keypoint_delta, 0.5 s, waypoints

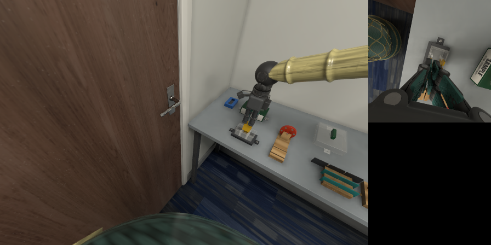R 305 458 505, 0 100 0, 63 0 78, 3. Camera 583, 0 68 73, 100 0 0

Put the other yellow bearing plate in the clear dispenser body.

R502505501500499505495500497
